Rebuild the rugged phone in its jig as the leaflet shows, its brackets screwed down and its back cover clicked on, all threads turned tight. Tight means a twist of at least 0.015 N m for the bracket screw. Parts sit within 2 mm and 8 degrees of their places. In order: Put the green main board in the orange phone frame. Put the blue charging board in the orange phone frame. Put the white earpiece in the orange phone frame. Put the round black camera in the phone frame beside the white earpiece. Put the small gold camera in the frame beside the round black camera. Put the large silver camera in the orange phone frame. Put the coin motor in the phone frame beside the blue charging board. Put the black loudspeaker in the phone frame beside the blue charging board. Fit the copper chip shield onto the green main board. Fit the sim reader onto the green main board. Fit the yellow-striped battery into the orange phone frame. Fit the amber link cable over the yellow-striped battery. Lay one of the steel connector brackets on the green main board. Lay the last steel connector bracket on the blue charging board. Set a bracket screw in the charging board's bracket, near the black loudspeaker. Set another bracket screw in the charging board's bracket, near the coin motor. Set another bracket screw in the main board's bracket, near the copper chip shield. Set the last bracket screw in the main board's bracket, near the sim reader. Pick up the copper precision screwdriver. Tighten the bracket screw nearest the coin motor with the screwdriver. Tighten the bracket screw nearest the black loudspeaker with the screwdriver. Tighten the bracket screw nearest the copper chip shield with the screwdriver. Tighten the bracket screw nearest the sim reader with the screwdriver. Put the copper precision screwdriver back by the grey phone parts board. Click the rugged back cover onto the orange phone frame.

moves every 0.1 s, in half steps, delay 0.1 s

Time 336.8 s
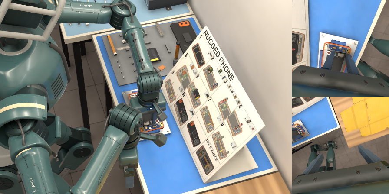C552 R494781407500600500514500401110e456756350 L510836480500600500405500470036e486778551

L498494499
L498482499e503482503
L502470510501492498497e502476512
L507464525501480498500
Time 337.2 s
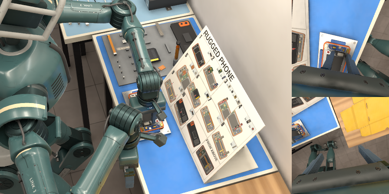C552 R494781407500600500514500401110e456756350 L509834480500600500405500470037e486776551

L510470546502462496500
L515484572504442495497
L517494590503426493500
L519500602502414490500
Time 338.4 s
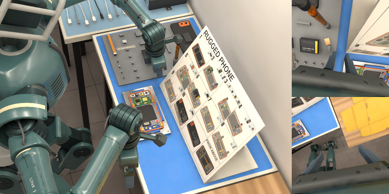C552 R494781407500600500514500401110e456756350 L520828533513599510527506404028e468774587

L510508552498456490500
L507520538499468493500
L505526524500480496500
L502522512e494504504
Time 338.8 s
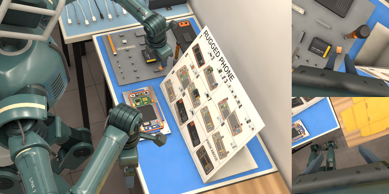C552 R494781407500600500514500401110e456756350 L523830544516598512558501419028e463776592

L501516503500498500500e499496502
Le500500500
hold
hold
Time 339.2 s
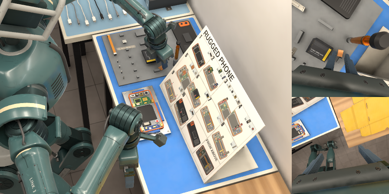C552 R494781407500600500514500401110e456756350 L523834546516598513561500421028e462776593

hold
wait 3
L500508500500498500500
L500514500500496500500
L500516500
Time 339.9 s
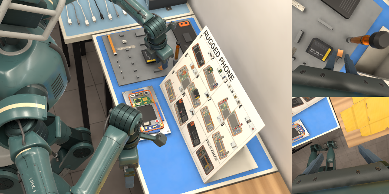C552 R494781407500600500514500401110e456756350 L523835546516598513562500422028e462777592

L500512500498498499497
L500512500
L500512500500500500500
L500510500
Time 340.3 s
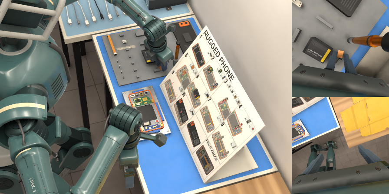C552 R494781407500600500514500401110e456756350 L523837546516598513563500422025e462778592

L500506500
hold
hold
hold
L500502500
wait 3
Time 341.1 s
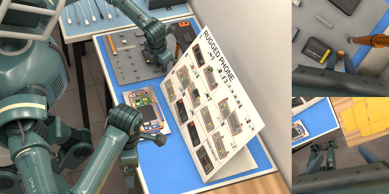C552 R494781407500600500514500401110e456756350 L523839546516598513563500422025e462779592

hold
L500502500500500500497
hold
L500502500500500500497
L500502500500500500497
L500502500500500500497
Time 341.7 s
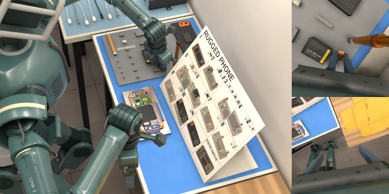C552 R494781407500600500514500401110e456756350 L523839546516598513563500422019e462779592

L500502500500500500497
hold
L500502500500500500497
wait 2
L500490500
L498478504
L490466513500504500500
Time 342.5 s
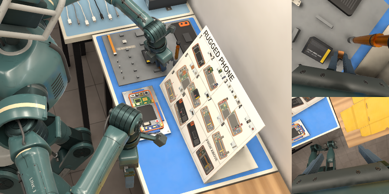C552 R494781407500600500514500401110e456756350 L523837546516598513563500422018e462778592

L474464526500508500500
L450474550500512500500
L430488570500518500500
L418498582499522502500e392474562
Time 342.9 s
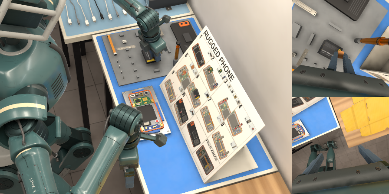C552 R494781407500600500514500401110e456756350 L516831554517598512557500418018e455775598

L416500583499522502500
L418500582500520500500
L421500581500520500500
L426502575500520500500
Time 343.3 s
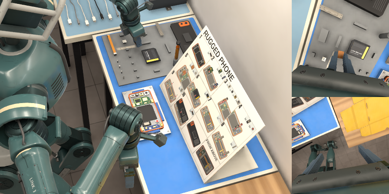C552 R494781407500600500514500401110e456756350 L496831574519598509542500409018e424768612

L434502565500518500500
L448506554500514500500
L463512540500510500500
L477516523
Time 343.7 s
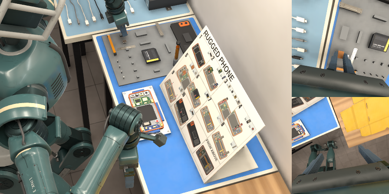C552 R494781407500600500514500401110e456756350 L485832585520598507532500405018e409764613

L490516509501502503500
L497510501
L500504500
hold
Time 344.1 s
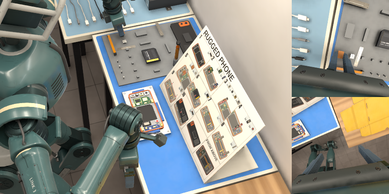C552 R494781407500600500514500401110e456756350 L483835587519598507530501405018e406764613

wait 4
L500506500
L502512501
L502512501
L500508500
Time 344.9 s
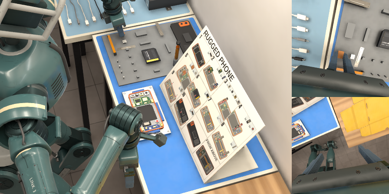C552 R494781407500600500514500401110e456756350 L483836588519598507530501405018e406764613

L500506500
hold
hold
hold
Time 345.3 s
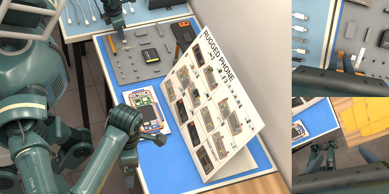C552 R494781407500600500514500401110e456756350 L483837588519598507530501405018e406764613

hold
L500500500500500500510
hold
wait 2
L500494500
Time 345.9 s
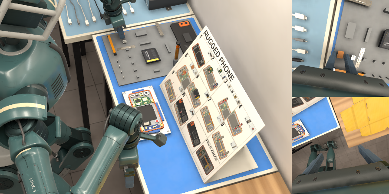C552 R494781407500600500514500401110e456756350 L483837588519598507530501405028e406764613

L500482500
L500472500502510501505
L500472500503528503500
L500480500505550509500
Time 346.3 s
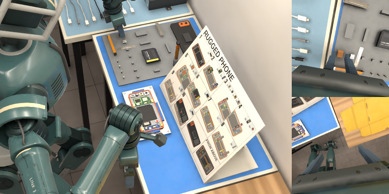C552 R494781407500600500514500401110e456756350 L483834588519598507528501404028e406764613

L501490503510572513500
L501498503509586515500
L500502500507592514500
L500502500505592513500
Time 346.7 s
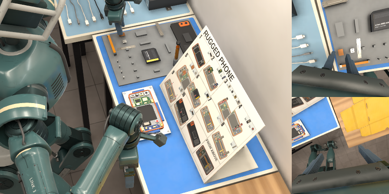C552 R494781407500600500514500401110e456756350 L484831588513599504480507402033e408764613

L500500500505590513500
L501500503503584512500
L501502503500572509500
L500504500499560506500
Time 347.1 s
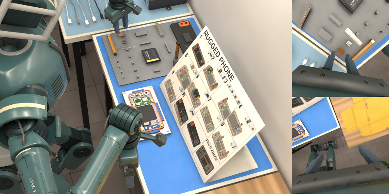C552 R494781407500600500514500401110e456756350 L484831588504600502420504440033e412765613

L498506499499548506500
L500508500500534504500
L500512500499518502500
L500512500
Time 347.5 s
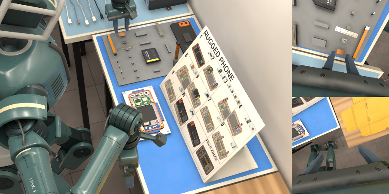C552 R494781407500600500514500401110e456756350 L484833588500600501405501468033e413766613

L500506500500502500500
hold
hold
hold
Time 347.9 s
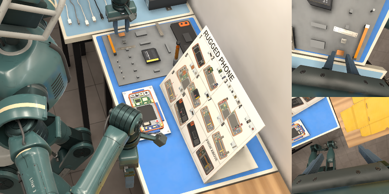C552 R494781407500600500514500401110e456756350 L484834588500600500405500470033e414766613

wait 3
L500508500
L502516501
L502516501
L500512500500500500496
L500508500
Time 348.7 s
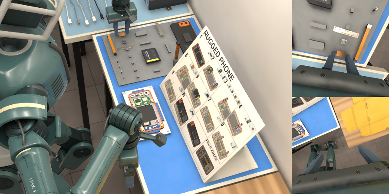C552 R494781407500600500514500401110e456756350 L484836588500600500405500470033e414767613

L500506500e504494502
hold
hold
hold
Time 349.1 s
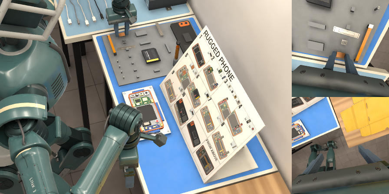C552 R494781407500600500514500401110e456756350 L484837588500600500405500470029e415766613

L499500502500500500497
hold
L500500500500500500497
hold
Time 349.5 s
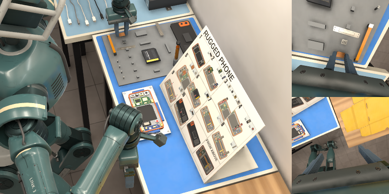C552 R494781407500600500514500401110e456756350 L484838588500600500405500470024e414766613

L500500500500500500497
hold
L500500500
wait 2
L500486500
L501472494
L510470463
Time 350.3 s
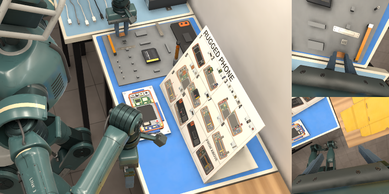C552 R494781407500600500514500401110e456756350 L484836588500600500405500470024e414766613

L518476425
L523488397
L527496383
L528500377e599518478
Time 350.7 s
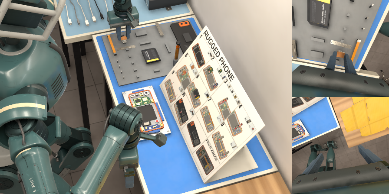C552 R494781407500600500514500401110e456756350 L487831574500600500405501470024e422768612

L528500377e603520469
L528498377e609522456
L528500377e606526446
L529500378e604522436
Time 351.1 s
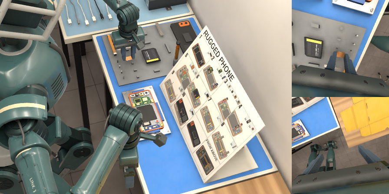C552 R494781407500600500514500401110e456756350 L492831547501600501405501470024e444773605

L528502377e603516423
L526500385
L525500393
L520502413
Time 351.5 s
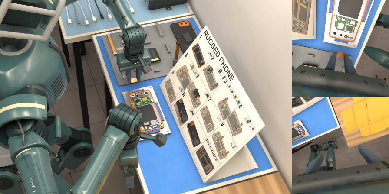C552 R494781407500600500514500401110e456756350 L498832522500600501405501469024e466776589

L514504432
L510506456
L504508476
L502506490
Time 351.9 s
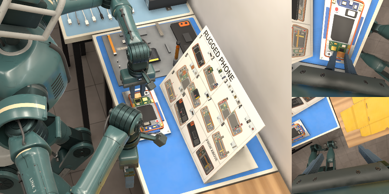C552 R494781407500600500514500401110e456756350 L501832506501600501405501469024e476779576

hold
hold
hold
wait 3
L500508500
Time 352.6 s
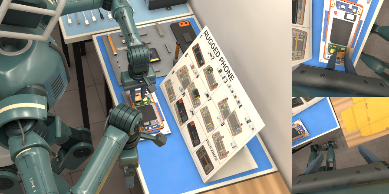C552 R494781407500600500514500401110e456756350 L501833505501600500405501469024e476779576

L500514500
L500516500
L500512500
hold
